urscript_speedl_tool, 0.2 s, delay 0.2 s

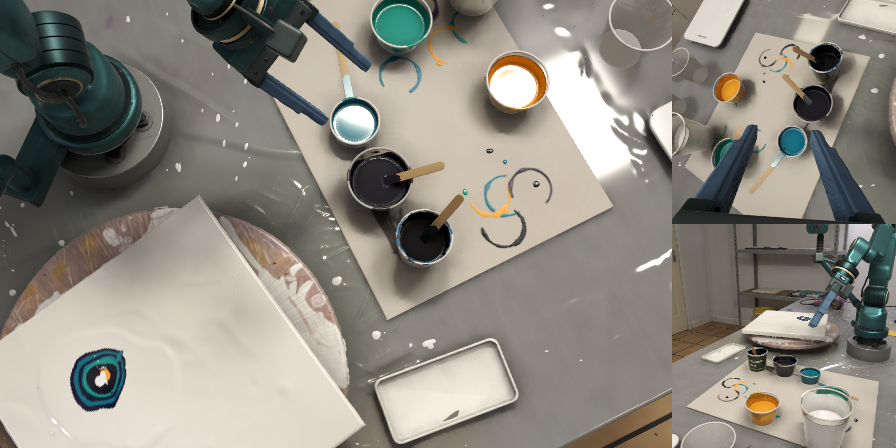R 0 709 310, 57 81 -12, -63 34 -70, 58. Camera 873, 0 97 23, 100 0 0

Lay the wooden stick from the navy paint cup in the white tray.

speedl(in_tool([0.047, 0.025, 0.078, 0.14, 0.05, -0.70]), a=5)
rq_move(105)
